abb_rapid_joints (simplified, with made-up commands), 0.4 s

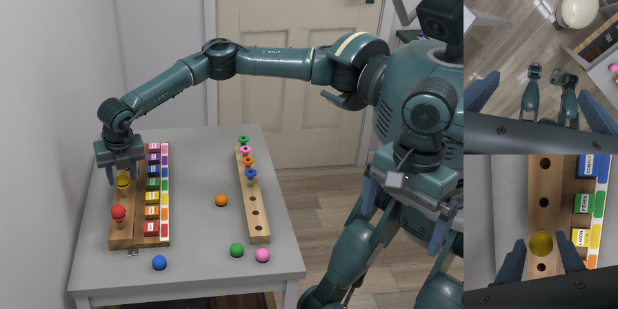R joints 92 54 -104 59 -96 85 -65, 530 -513 93, -7 -23 -97, -95 32 -1, 43. L joints 119 41 -93 109 -64 98 -111, 389 150 308, 0 0 -100, 0 -100 0, 110. Torso joints 369. Base. Camera 953 425 819, -53 -64 -55, -77 64 0
T_ROB_R: MoveAbsJ [91.6,54.0,-103.8,59.3,-95.8,85.2,-65.0], v10, fine, tool0;
T_ROB_R: g_MoveTo 42.9;
T_ROB_L: MoveAbsJ [119.4,41.5,-93.1,108.8,-63.7,98.3,-111.2], v10, fine, tool0;
T_ROB_L: g_MoveTo 110.0;
Set_torso [369.1];
Set_base [0.0,0.0,0.0];

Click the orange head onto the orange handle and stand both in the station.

T_ROB_R: MoveAbsJ [94.3,55.5,-103.3,62.5,-96.1,88.3,-63.4], v60, fine, tool0;
T_ROB_R: g_MoveTo 52.9;
Set_base [-0.2,0.1,0.0];
